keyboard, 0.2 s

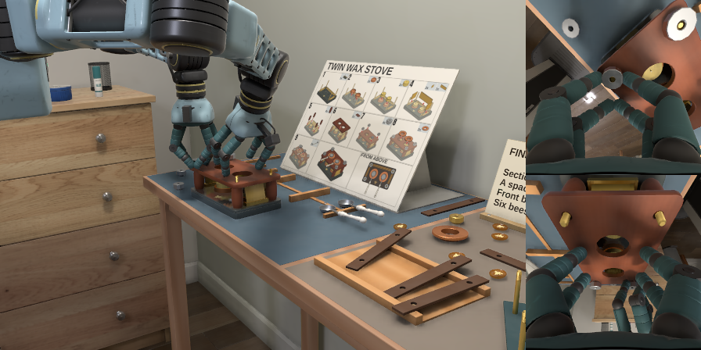R -56 267 1058, -26 88 39, -83 0 -56, 60, tips 19 -38 131, 19 38 131, -19 37 131, -19 -38 131. L -147 277 1103, 1 100 0, 99 -1 -13, 19, tips 19 16 130, 19 -19 131, -19 -5 127, -19 7 128. Base. Camera 1179, -1 27 96, 100 3 0

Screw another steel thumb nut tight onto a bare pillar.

R> x15 L> a6 w4 e24 x15 thumb 0 -1 -1 index 0 3 -2 middle 0 2 -1 ring 0 -2 -2
